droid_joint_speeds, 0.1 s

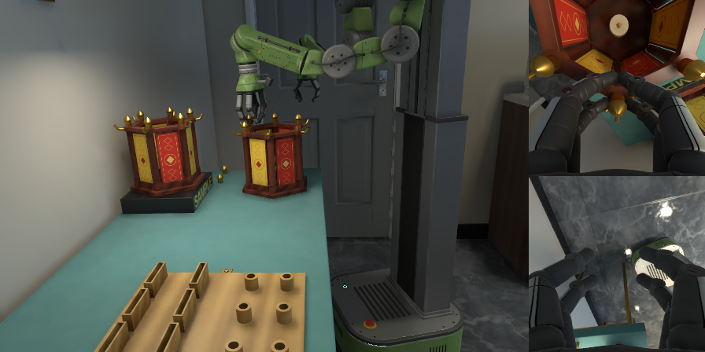R joints 81 -11 64 58 122 146 -113, 152 -616 191, 0 0 -100, -90 43 0, 51, tips 18 -33 147, 18 33 147, -18 32 146, -18 -32 146. L joints -28 7 58 46 119 150 10, 502 -29 220, -3 2 -100, 72 69 -1, 0, tips 18 7 146, 18 -6 146, -18 -15 147, -18 17 146. Torso joints 821. Base. Camera 681 1294 455, -14 -94 -31, -98 17 -6

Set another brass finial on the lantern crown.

[0.00, 0.00, 0.00, 0.00, 0.00, 0.00, 0.00, 0.60, 0.000, 0.000, 0.000, 0.000, 0.000, 0.000, 0.000, 0.000, 0.000, 0.000, 0.000, 0.000, 0.00, 0.00, 0.00, 0.00, 0.00, 0.00, 0.00, 1.00, 0.000, 0.000, 0.000, 0.000, 0.000, 0.000, 0.000, 0.000, 0.000, 0.000, 0.000, 0.000, 0.000, 0.000, 0.000, 0.00]
